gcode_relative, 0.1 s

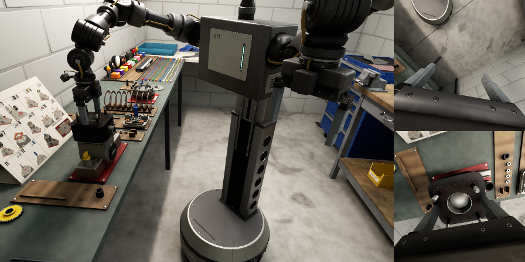R 629 -194 1034, 0 0 -100, -70 -72 0, 96. L 440 485 1226, 0 0 -100, 0 100 0, 110. Base. Camera 878 670 1442, -58 -65 -49, -76 65 5

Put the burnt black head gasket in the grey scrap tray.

T1 G91 G1 X-0.3 Y-0.9 Z1.5 A0.0 B0.0 C0.0 S94.5
